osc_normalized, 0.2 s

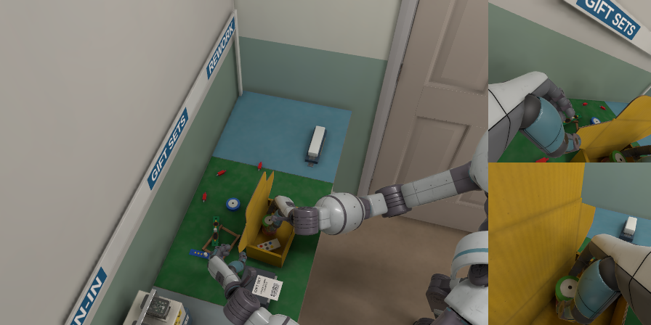R 782 93 75, 42 18 -89, 39 -92 0, 32, tips 22 22 153, 22 92 155, 9 56 79. L 812 322 190, 5 -83 -56, -100 -5 -2, 34, tips 22 -31 153, 30 -85 155, 6 -85 154. Camera 378 973 1686, 30 -53 -79, -90 -43 -5

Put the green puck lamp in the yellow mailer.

[0.005, 0.001, -0.095, 0.000, 0.000, 0.000, 0.73, 0.000, 0.000, 0.000, 0.000, 0.000, 0.000, 0.000, 0.000, 0.000, 0.000, 0.000, 0.000, 0.000, 0.000, 0.000, 0.42, 0.000, 0.000, 0.000, 0.000, 0.000, 0.000, 0.000, 0.000, 0.000]
